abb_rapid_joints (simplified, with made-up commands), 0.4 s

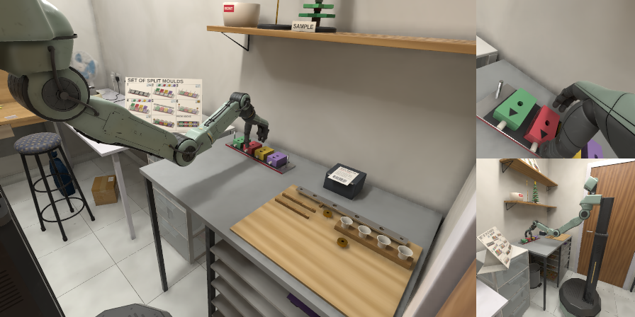R joints -6 46 68 -5 -75 8, 851 76 67, 3 0 -100, 100 -4 3, 79, tips 19 7 149, 31 105 150, 8 105 150, -13 52 67. Torso joints 594. Base. Camera -36 -655 594, 64 60 -48, 70 -71 3
MoveAbsJ [-5.5,45.5,68.1,-5.2,-75.4,7.6], v10, fine, tool0;
g_MoveTo 79.0;
Set_thumb [19.4,6.8,148.7];
Set_index [30.6,104.9,150.1];
Set_middle [8.3,105.0,150.1];
Set_ring [-13.3,51.9,67.1];
Set_torso [593.8];
Set_base [0.0,0.0,0.0];

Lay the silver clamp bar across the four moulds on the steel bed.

MoveAbsJ [-5.5,46.2,69.2,-5.1,-77.3,7.4], v40, fine, tool0;
Set_thumb [19.4,7.4,148.7];
Set_index [30.6,105.3,150.1];
Set_middle [8.2,105.4,150.1];
Set_ring [-13.2,48.3,77.4];
